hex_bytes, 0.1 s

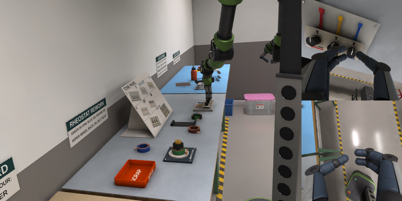R 792 342 1894, 12 87 49, 94 7 -34, 13, tips 0 -16 130, 12 14 131, -12 14 130. L 339 520 1771, 0 100 -5, 9 5 99, 23, tips 0 19 144, 12 -22 147, -12 -19 146. Base. Camera 572, -2 28 96, 100 9 0

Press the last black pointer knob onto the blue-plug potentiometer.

800800800800800800E5A8008008008008008008008008008067F97ED800800800D1780081280C8008197FB8007FC80E800800800
